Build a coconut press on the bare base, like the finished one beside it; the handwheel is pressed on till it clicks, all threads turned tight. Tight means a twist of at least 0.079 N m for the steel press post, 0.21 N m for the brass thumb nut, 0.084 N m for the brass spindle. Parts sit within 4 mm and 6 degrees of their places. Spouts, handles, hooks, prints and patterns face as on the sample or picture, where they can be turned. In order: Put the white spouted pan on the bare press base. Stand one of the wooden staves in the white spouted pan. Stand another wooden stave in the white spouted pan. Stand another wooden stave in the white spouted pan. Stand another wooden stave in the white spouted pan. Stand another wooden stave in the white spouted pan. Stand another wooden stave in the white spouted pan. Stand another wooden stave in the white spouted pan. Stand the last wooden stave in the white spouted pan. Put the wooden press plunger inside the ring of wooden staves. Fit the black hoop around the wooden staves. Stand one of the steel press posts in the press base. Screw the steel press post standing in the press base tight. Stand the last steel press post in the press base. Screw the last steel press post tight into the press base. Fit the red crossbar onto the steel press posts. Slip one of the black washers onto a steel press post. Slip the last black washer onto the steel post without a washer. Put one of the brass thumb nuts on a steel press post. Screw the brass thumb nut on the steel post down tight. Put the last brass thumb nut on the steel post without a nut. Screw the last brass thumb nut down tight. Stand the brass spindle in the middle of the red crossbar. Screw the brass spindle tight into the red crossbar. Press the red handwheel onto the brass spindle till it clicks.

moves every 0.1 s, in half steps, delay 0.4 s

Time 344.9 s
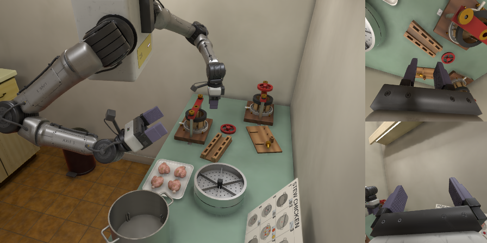C533 R480606416586451514511491401094e364614438 L538668540500600500506500600039e523601618

B499526418
B497526417
B495525416
B494525417
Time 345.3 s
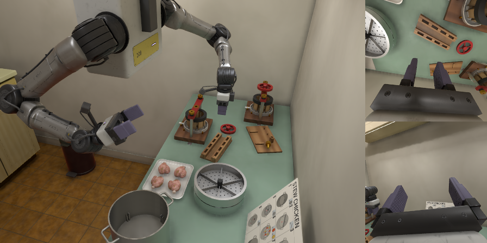C533 R460606420587451493487491401094e353614468 L547668526500600500529500596039e551601605

B492524416
B490523417
B489522419
B489521422
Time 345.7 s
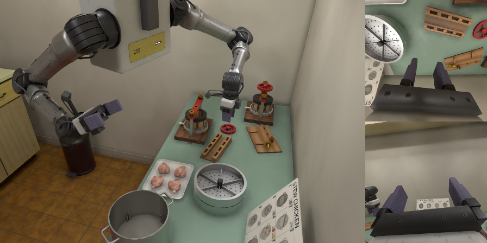C533 R439606430582451472463491408094e348614503 L550668511500600500553500585039e574601586

B488519425
B487517427
B488515430
B488513434
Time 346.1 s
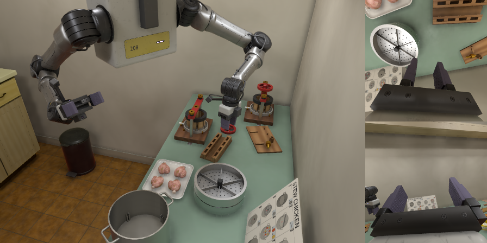C533 R419606445573451452441491420094e349614539 L546668497500600500572500569039e588601563

B488511438
B489510443
B490508448
B491507453
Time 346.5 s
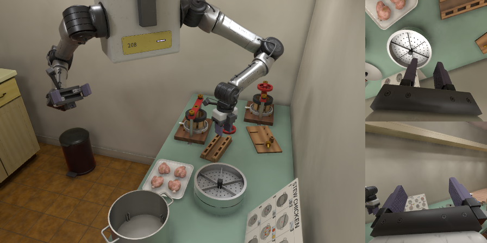C533 R403606462560451438425491434094e355614569 L538668485500600500585500552039e593601542

B492506459
B493504465
B494503471
B496502477
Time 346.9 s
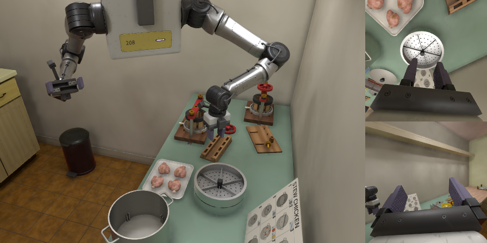C533 R392606477550451429415491447094e362614591 L529668478500600500593500538039e593601525

B497502483
B498501490
hold
hold
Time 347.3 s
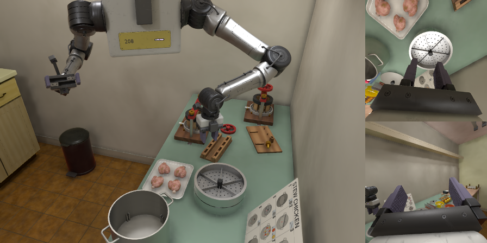C533 R387606486543451424411491456094e367614602 L523668474500600500596500529039e591601515

hold
hold
hold
L516520512496502498500
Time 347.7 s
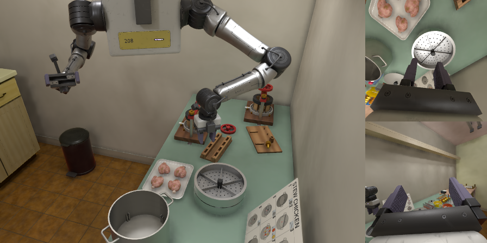C533 R386606488541450424410491457094e368614604 L522668473500600500596500527039e590601513

L536540527492506497500
L558544545487510498500
L573538553485514498500
L582534561482514497500
L581530562480514496500
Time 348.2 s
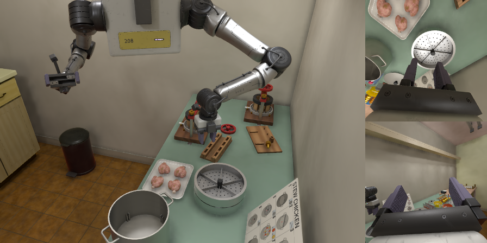C533 R386606488541450424410491457094e368614604 L524671475501600498596500526039e592601517

L581526562480514496500
L582526561482514497500
L582526561480514499500
L581526562480514499500
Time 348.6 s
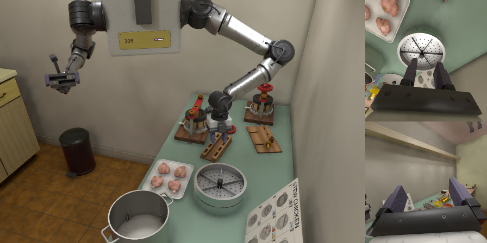C533 R386606488541451424410491457094e368614604 L540679487502599485599500517039e601595535

L579526561480514499500
L580526558482514500500
L574524555482512500500
L569522552484512500500
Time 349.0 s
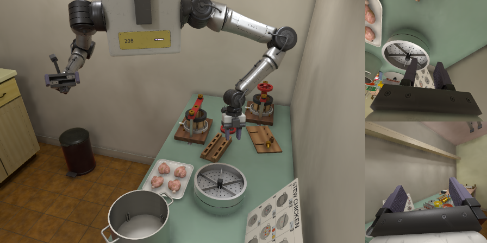C533 R386606488541451424410491457094e368614604 L558685501502596471600500506039e606585552

L562522547486512499500
L555522542487510501500
L550520539487510501500
L551520538487510501500
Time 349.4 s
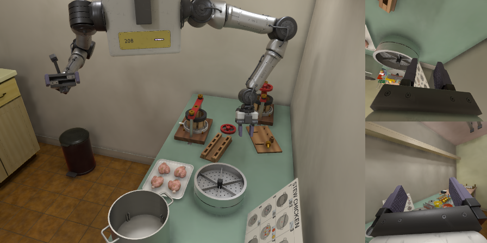C533 R386606488541451424410491457094e368614604 L575691513498591458600500496039e607578561

L551524538486508502500
L550526539487508503500e493522514
L552530542487510503500
L563538551486512502500
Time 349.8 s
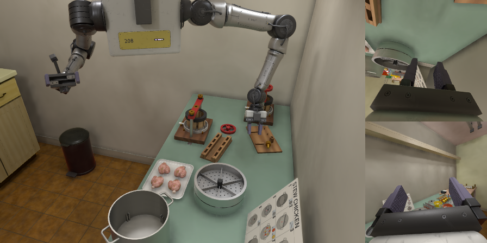C533 R386606488541451424410491457094e368614604 L587696523494586450599500488039e607578564

L567550553484512503500
L563562551486512505500
L548568540487510503494
L529568525491506502500
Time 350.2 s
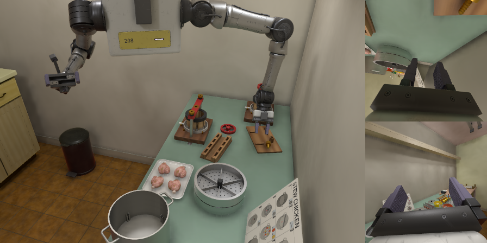C533 R386606488541451424410491457094e368614604 L599702532489581442598500481039e605585566

L515554511
L507526502499500498500
hold
hold
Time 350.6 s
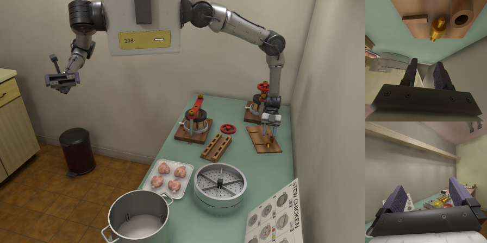C533 R386606488541450424410491457094e368614604 L612715542481574435596500473038e596606567

hold
L499500498
hold
hold
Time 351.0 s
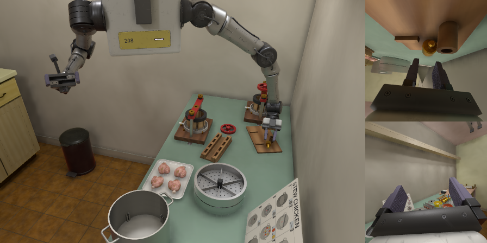C533 R386606488541450424410491457094e368614604 L613720543481573434596500472033e594610566

L500512500500498500500
L500524503
L497528503500498500500
L500524500
L502520499
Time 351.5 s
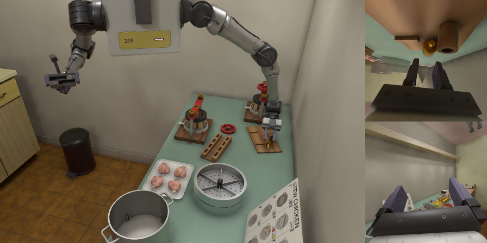C533 R386606488541450424410491457094e368614604 L613721543481573434596500472033e593611566

L500516500
hold
L500502500
hold
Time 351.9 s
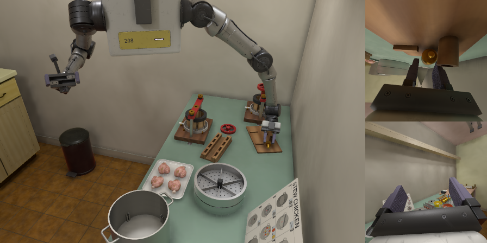C533 R386606488541450424410491457094e368614604 L613726543482573434596500474033e588619565

L500500500500500500468
hold
hold
hold
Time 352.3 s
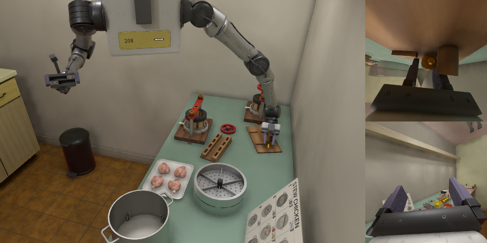C533 R386606488541450424410491457094e368614604 L613728543482573434596500474033e586621565

hold
hold
hold
hold
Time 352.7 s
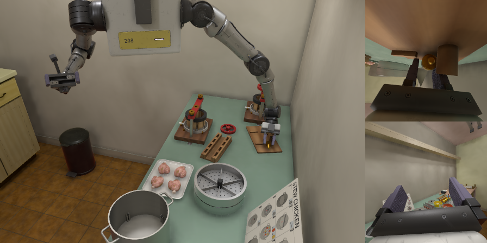C533 R386606488541450424410491457094e368614604 L613728543482573434596500474028e586621565

L498476501
L494452502504498499500
L485440510510494496500
L468442515516492497500
L455444521520490496500
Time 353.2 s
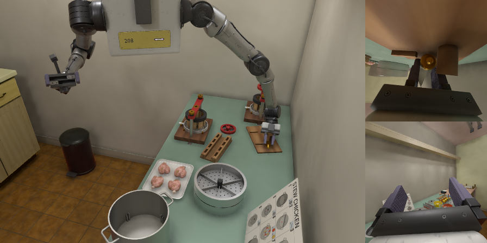C533 R385606488541451424410491457094e368614604 L612726543482573434596500474027e589618566

L449444523524488495500
L439450527529486496500
L434458528530484498500
L436464527530484498500
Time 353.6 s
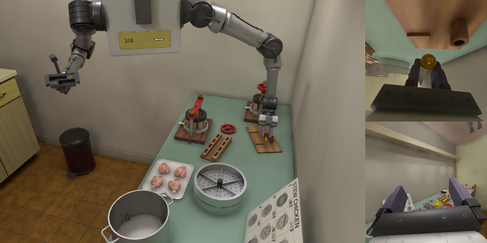C533 R386606488541450424410491457094e368614604 L606714546489581442598499480027e601595569

L439470527530486498500
L439472527528486499500
L437474528530486501500
L436474530533484501500
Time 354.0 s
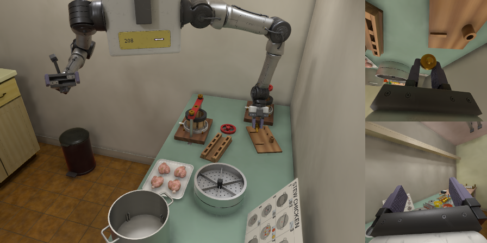C533 R386606488541450424410491457094e368614604 L593704553497592461600499491027e605580570

L434474531533484501500
L433476532534484502500
L431476534535484504500
L428476533535482504500
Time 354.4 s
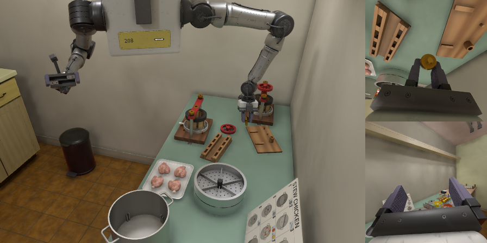C533 R386606488541450424410491457094e368614604 L579698558500598482600500503027e606575568

L428478533534482505500
L425478533533484508500
L427478532533484508500
L427478532533482508500
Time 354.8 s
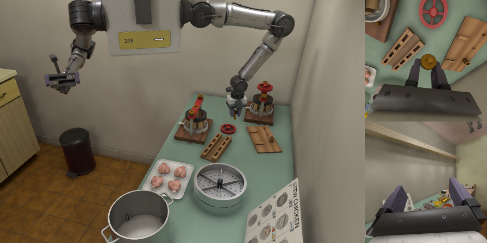C533 R386606488541450424410491457094e368614604 L564692566499600508599500515027e606577568

L427480532532482509500
L426482530533484511500
L426482530532484512500e488544489
L427482529530482513500e485544486
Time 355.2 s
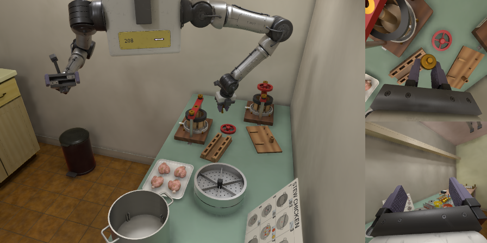C533 R386606488541450424410491457094e368614604 L547688573491594532596500528027e605583567

L427484529530482513500
L426488527532484515500
L436498524526486515500
L461516516515490508500
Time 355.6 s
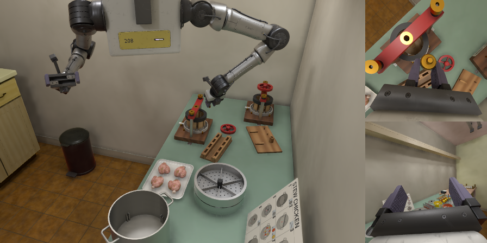C533 R386606488541450424410491457094e368614604 L531684579477583552592500540027e603592565

L482522507508496503500
hold
L500502500500500500500
L503500500
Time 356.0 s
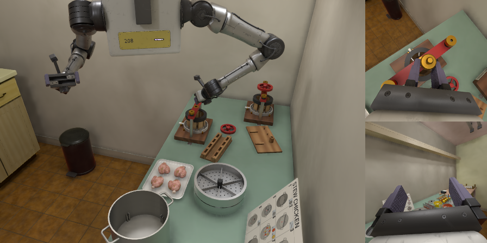C533 R386606488541450424410491457094e368614604 L518684585465569563587500549027e599602564

hold
L500502500
L500506500
L498510501
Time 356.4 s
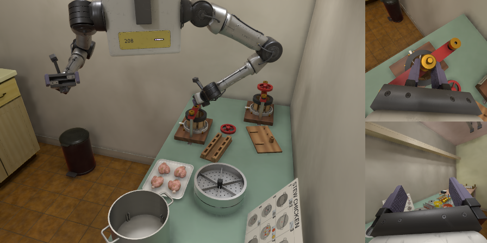C533 R386606488541450424410491457094e368614604 L517685585464568563587500550027e598604564

L498510501
L500510500
L500510500
L499512498
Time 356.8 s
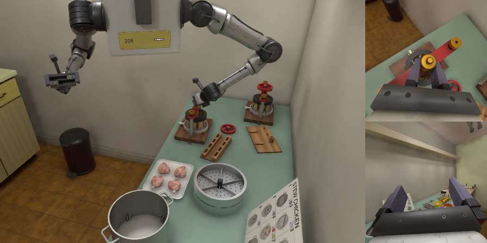C533 R386606488541450424410491457094e368614604 L517687585464568563587500549027e597605564

L499500498
hold
hold
hold
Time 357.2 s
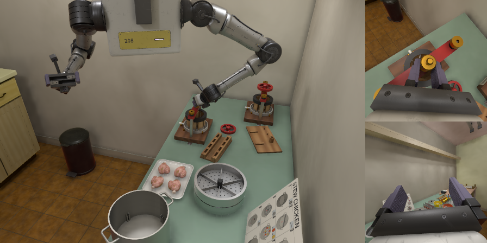C533 R386606488541450424410491457094e368614604 L517688585464568564587500549027e597605564

hold
hold
L499496498
L499492498
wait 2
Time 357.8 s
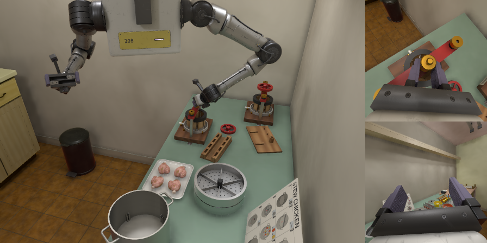C533 R386606488541450424410491457094e368614604 L517688585464568564587500549027e597605564

hold
hold
L500504500
L500508500
